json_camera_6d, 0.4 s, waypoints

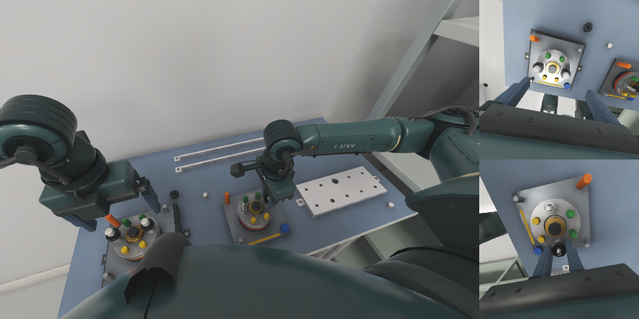R 78 105 505, 0 67 74, -33 -70 63, 26. L -222 107 364, 0 67 74, 95 -23 20, 107. Base. Camera 531, 0 -67 -74
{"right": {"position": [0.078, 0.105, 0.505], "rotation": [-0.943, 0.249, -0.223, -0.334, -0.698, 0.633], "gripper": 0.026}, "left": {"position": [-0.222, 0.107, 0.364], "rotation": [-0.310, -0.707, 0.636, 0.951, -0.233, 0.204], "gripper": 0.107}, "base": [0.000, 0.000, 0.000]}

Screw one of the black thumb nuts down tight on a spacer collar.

{"right": {"position": [0.078, 0.105, 0.505], "rotation": [-0.948, 0.237, -0.213, -0.319, -0.702, 0.637], "gripper": 0.041}, "left": {"position": [-0.222, 0.107, 0.364], "rotation": [-0.310, -0.707, 0.636, 0.951, -0.233, 0.204], "gripper": 0.107}, "base": [0.000, 0.000, 0.000]}
